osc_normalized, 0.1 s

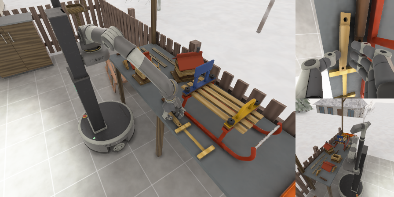R 325 -687 44, 24 -1 -97, 97 -6 24, 24, tips 0 -22 173, 30 25 177, 0 25 177, -30 25 177. Base. Camera -172 -1186 867, 37 62 -69, 85 -53 -2

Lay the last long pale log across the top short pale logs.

[0.001, -0.002, -0.030, -0.007, 0.007, -0.011, 0.64, 0.000, -0.079, 0.022, 0.000, 0.028, 0.008, 0.000, 0.028, 0.008, 0.000, 0.029, 0.008, 0.000, 0.000, 0.000]
